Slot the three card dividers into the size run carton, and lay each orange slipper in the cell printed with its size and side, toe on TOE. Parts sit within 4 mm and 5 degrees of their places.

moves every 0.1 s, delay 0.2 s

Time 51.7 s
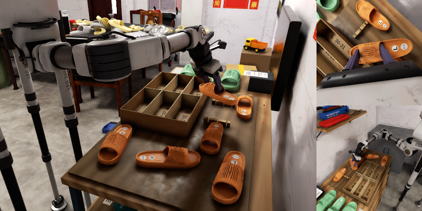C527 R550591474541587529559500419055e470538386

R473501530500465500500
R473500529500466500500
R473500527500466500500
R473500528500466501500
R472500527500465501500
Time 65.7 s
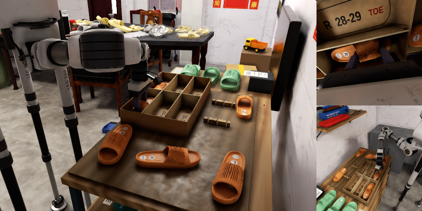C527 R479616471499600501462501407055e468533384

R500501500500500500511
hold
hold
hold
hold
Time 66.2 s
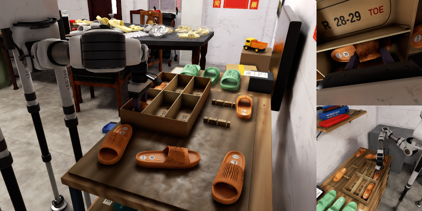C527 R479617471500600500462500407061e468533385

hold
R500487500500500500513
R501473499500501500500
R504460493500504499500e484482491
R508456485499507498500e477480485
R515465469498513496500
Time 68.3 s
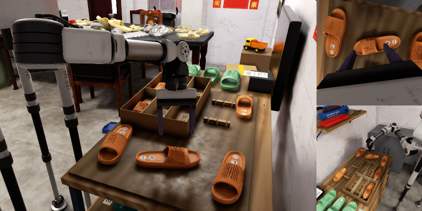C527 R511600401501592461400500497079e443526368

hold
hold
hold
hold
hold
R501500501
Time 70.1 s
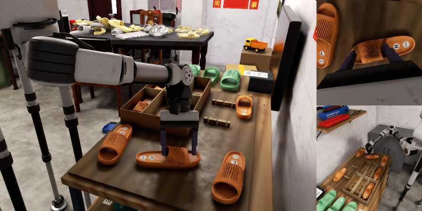C527 R513616399500591459400500500079e447534368

hold
hold
hold
R500499499
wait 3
R500500500500500500472
hold
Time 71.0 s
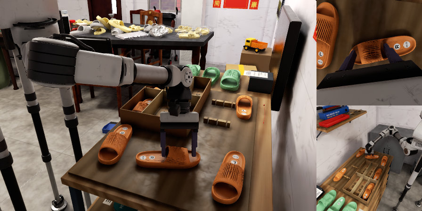C527 R512616399500591459400500500079e447534368

hold
hold
hold
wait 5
R500488500
R500474500
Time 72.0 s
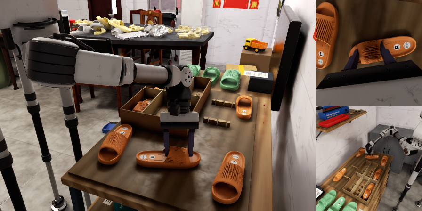C527 R513616399500591459400500500059e447534368

R500460501500497500500
R500455504501492500500
R501460507500481500500
R501472511500471500500
R500482515500466501500
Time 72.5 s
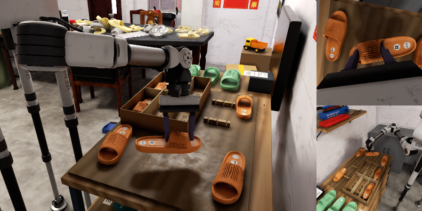C527 R513603399502591459400500495059e443527368

R500487518500465501500
R500491520500465500500
R499493521500465500500
R499495520500465500500
R499496520500465501500
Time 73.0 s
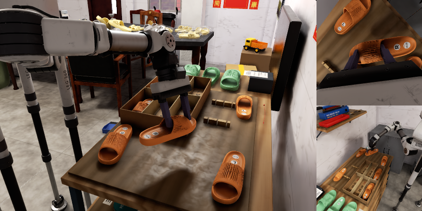C527 R513593408526591468422500438059e434522366

R498498520501465501500
R498499521501465501500
R498499520500465500500
R497499520500464500500
R496500520500464500500
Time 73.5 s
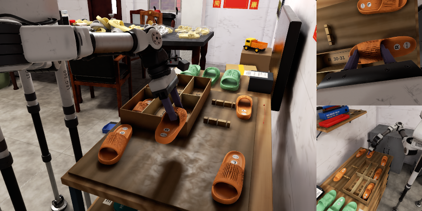C527 R512591418539591489472500404059e426525362

R496500520501465500500
R496500520500465500500
R496500520500465501500
R495500520500464501500
R495500519500464500500e506523497
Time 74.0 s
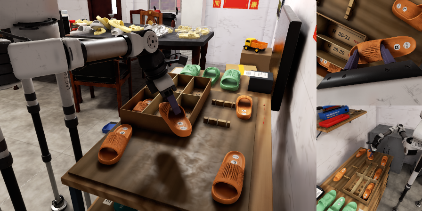C527 R510590428539591513532500405059e421533359

R494501519500465500500
R494501519500465500500
R494500519500465501500
R494500518500464500500
R493500518500464500500
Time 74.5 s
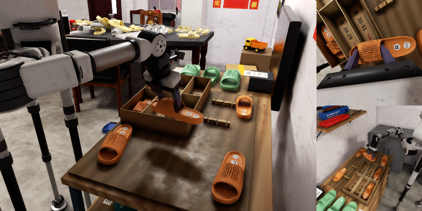C527 R507591438524591533581500441059e425542358

R493500518500465500500
R493500518500465501500
R493501517500465501500
R493501517500465500500
R492501517500465500500
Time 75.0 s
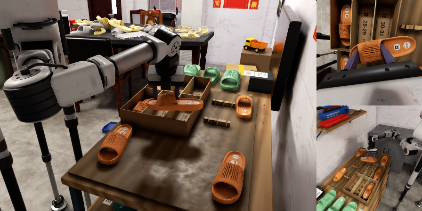C527 R504591447500591541600500499059e437549361

R492502518500464500500
R493503518501465500500
R493504518501465500500
R493504518500465500500
R493506518499466500500
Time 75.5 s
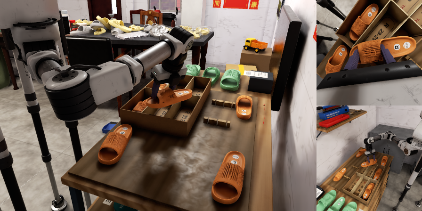C527 R500592455476591534582500557059e452552369

R494508517500468500500
R496509512500475500500
R497508508500483500500e513496512
R499505504500492500500e506493505
Re502495502
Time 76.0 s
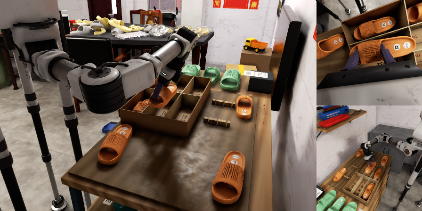C527 R497595463463591517542500591059e466554380

hold
hold
R500506499501499500500
R501513498501498500500
R501523498
R501529499
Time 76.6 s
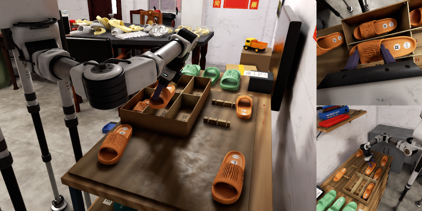C527 R497597464462591516538500593059e468553381

R500532500
R500530500500500500500
R499524500
R500517500
R500509500
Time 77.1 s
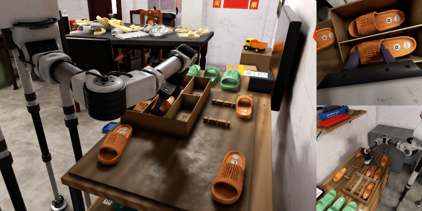C527 R497611463461591516536499593059e467560381

hold
hold
R500500500
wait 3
R500500500500500500511
hold
hold
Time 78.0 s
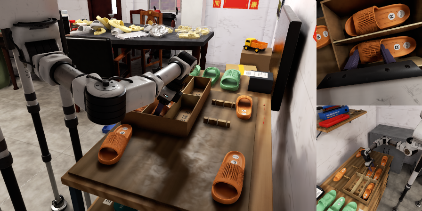C527 R497615463461591516536499593059e467562381

hold
hold
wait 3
R500489500500500500513
R499476500
R496463495
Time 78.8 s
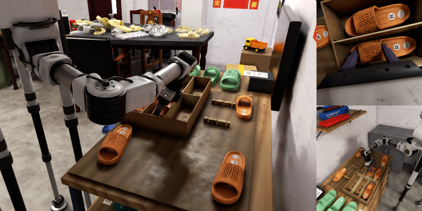C527 R497615463461591516537499593070e467562381

R490458488500499499500
R481466475499498498500
R473480464499497497500
R468492456498497496500e454473467
R467496454498497496500
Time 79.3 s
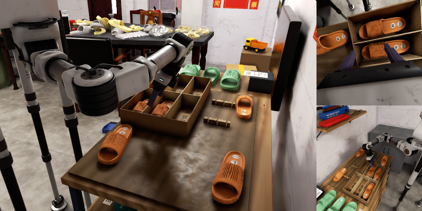C527 R492598456463592514535500594083e463554377

R466499454498497496500
R467500455499497495500e442491475
R468502455498496495500e438483478
R467502455498496496500e435486482
R468505457498497496500
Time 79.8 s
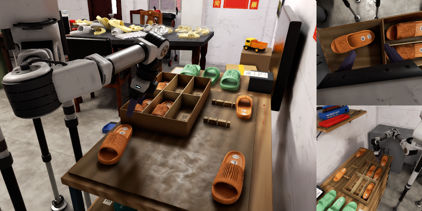C527 R475597434471595510530499595083e437547361

R471508460499498497500
R478511470499498498500
R485511480499499499500
R493507491
hold
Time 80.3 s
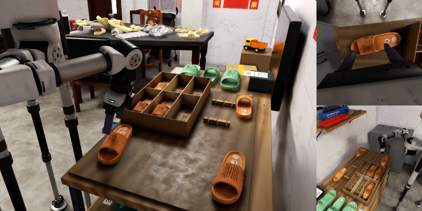C527 R461600415476597507525500597083e406546355

R500500500
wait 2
R499515499
R498529498
R498533498
R499528499
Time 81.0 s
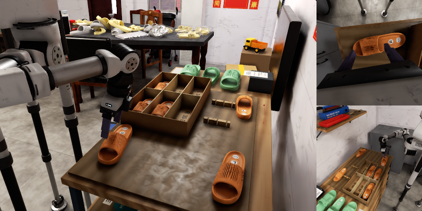C527 R460603414476597506525500597083e403547355

R499520499
R500513500
R500506500
hold
hold
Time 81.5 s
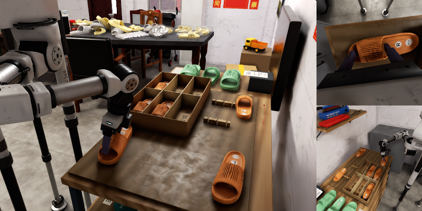C527 R460616413476597506525500597083e402554355

R500500500
hold
R500500500500500500472
hold
hold
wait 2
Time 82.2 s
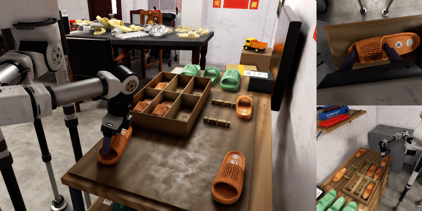C527 R460616413477597506525500597074e402554355

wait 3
R500487500
R500473500
R501456500
R503448502e502456503
R515451511500501500500e519452505
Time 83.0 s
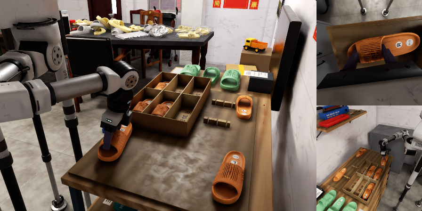C527 R460613413477597506525500597063e402552355

R528462522500502500500e538463506
R540478530501502500500e555481508
R546490533500503500500
R549497535500503500500
R549499536500503499500
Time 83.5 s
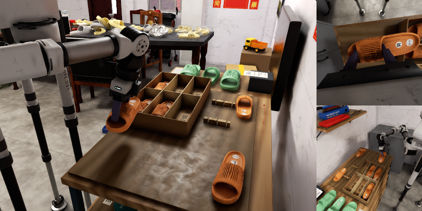C527 R469591420477597506527500596063e415534358

R549500535501504499500
R548501535500504499500
R548502535500504499500
R548503535500503499500
R547506533500503499500
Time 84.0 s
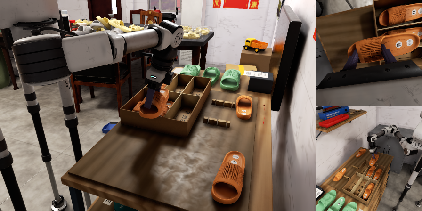C527 R494590438477597508533500594063e445532368

R543510530500503499500e539505531
R532514523e528506524
R521514514e517506515
R510509506
hold
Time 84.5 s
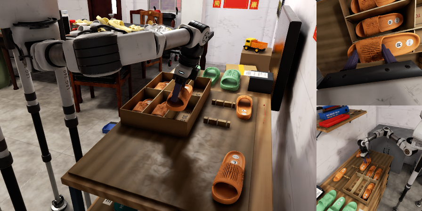C527 R515594453477597509537500593063e467534383

R500501500
hold
hold
hold
R501507500501500501500
R501516500
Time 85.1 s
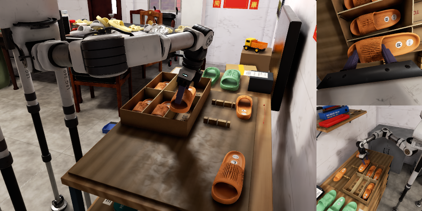C527 R517596455478597509538500593063e469535385

R501526499
R500530499
R500531500
R500530500
R500524500
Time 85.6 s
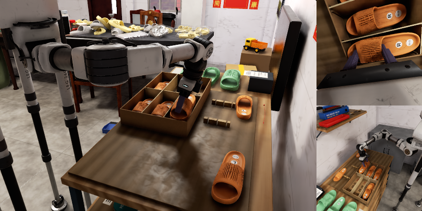C527 R518607455477597510538500593063e469540384

R500518500
R500509500
hold
hold
R500501499500500500511
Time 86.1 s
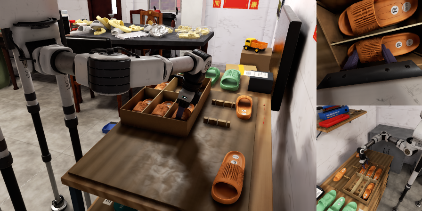C527 R518616455477597510538499593063e470546384

hold
hold
hold
hold
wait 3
R500488501500500500509
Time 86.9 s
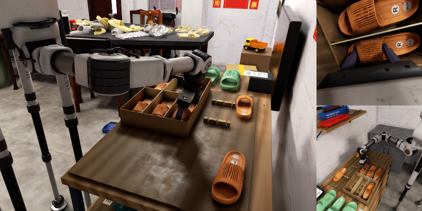C527 R518616455477597510538499593074e470546384

R500475500
R502462496500505500500
R504459490501511501500
R507467480501521502500
R509480473502528502500
R510490470502533502500
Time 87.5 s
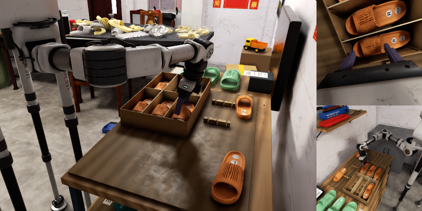C527 R519603453477597512544499590083e468540383

R511495471502533502500
R511497472502533502500e479497484
R511499473503533502500e479496485
R510499473503533501500
R510500474502533501500
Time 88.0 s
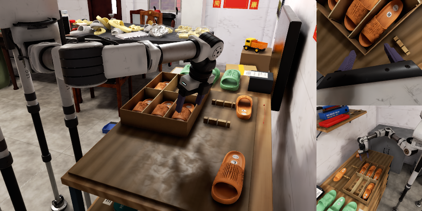C527 R524597439484595526584499555083e458537375

R511500475502533500500
R511500475503533500500
R511500475503533500500
R511500475503533499500
R511500475502533499500
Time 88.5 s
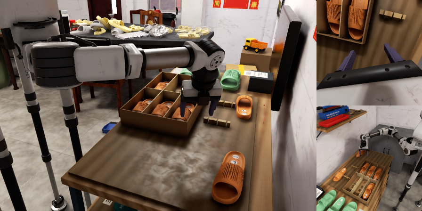C527 R529597426500594535600500500083e447536368

R511500474502533499500
R511499474502533498500
R510499473502533498500
R510499472502533498500e486481500
R511500472502534498500
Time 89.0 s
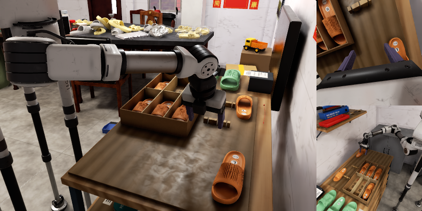C527 R534597415519592534587500450083e438532364

R511500471501534497500
R510499471501533497500e492491500
R510499469501533497500e493502497
R510501468501533497500e497505497
R510502467500534497500e500504499
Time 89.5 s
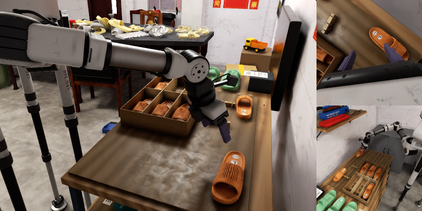C527 R540596399540590517539500408083e432523365

R510502466499534497500e504504500
R510505465499533497500
R510507465499530497500
R507509472499524497500
R504508481499517498500
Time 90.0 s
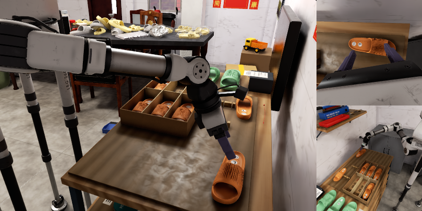C527 R545598383547588492483500402083e433526364

R502505491500509499500
hold
hold
hold
R500515502
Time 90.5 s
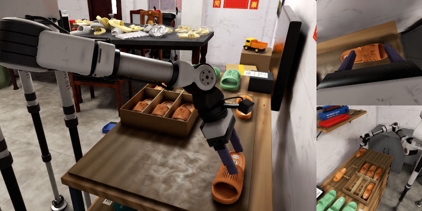C527 R547601374545587479458500409083e436526365

R500529503
R500535503
R500529501
R500521500
R500514500
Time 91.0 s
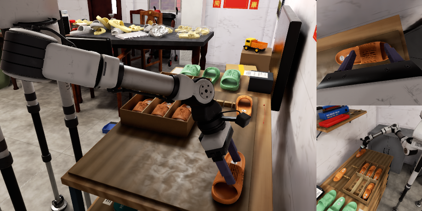C527 R547611375545587479458500409083e438530365

hold
R500502500
R500500500
hold
hold
R500500500500500500472
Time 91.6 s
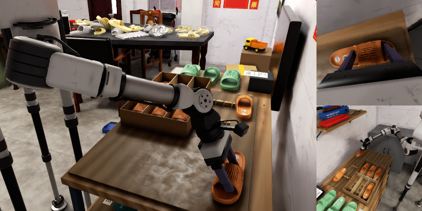C527 R547616375546587479458500409083e439534364

hold
hold
hold
hold
hold
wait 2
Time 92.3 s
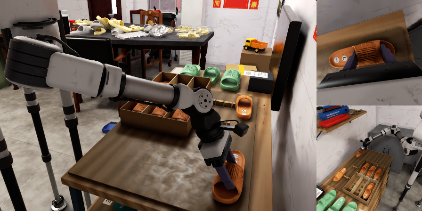C527 R547616375545587479458500409063e439534364

hold
hold
R500501500
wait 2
R501489500
R501475501
R500457502
R499449507
R499452521e495484503
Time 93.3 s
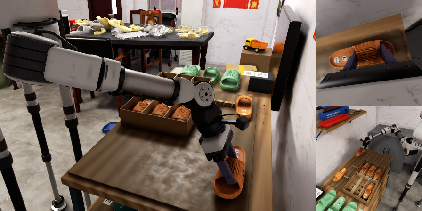C527 R547610375545587479458500409062e438531365

R499463538e503492504
R499478550e511504503
R499488556e518503507
R498496558500499500500e521500510
R498498558
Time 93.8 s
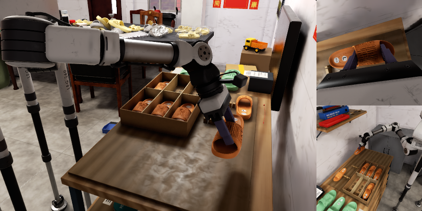C527 R546591391545587479458500409062e438525366

R498499559
R498500559501499500500
R498501559e530511516
R498501559e532513518
R498500559500499500500e534510523
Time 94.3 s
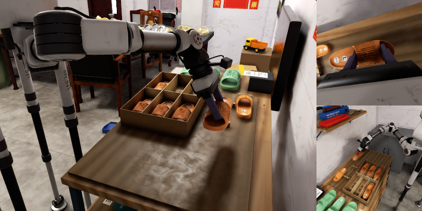C527 R545590420546587480459500409062e450523373

R498499558e532499528
R497500559
R498500558501499500500
R498500559
R498500559
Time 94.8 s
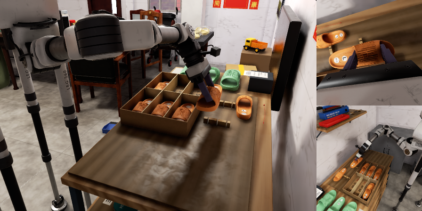C527 R544590450546586480460500408062e466526386

R497500559500499500500
R498500558
R498500558
R498501558
R497505557500499499500
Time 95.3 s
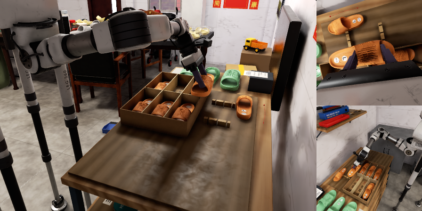C527 R543591479546587481462500408062e481526406

R497509551
R498511539
R499511525
R500508511
hold
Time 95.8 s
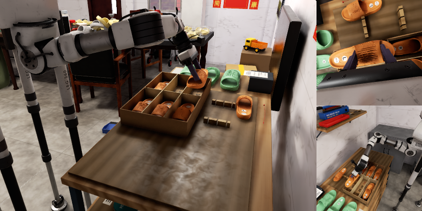C527 R542594503546586481462500407062e490530428

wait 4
R500499500
hold
R500499500
hold
hold
R499508498501501501500
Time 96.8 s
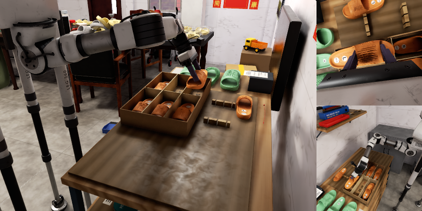C527 R542596505547586481462500407062e491531430

R498517497
R498527497501501501500
R499531499
R500532500
R500530501
R500524501
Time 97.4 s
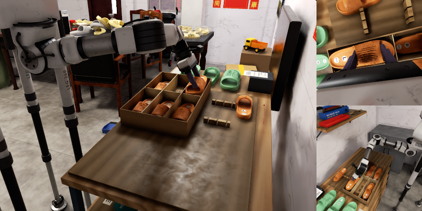C527 R542605504545587482461501408062e492536430

R500517500
R500509500
hold
hold
R500500500500500500500
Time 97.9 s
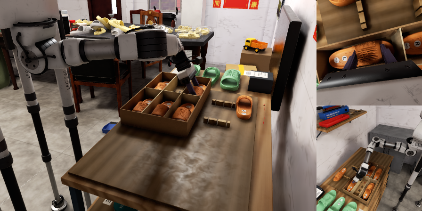C527 R542615504545587481461500408062e493541431

hold
hold
hold
R500500500500500500511
hold
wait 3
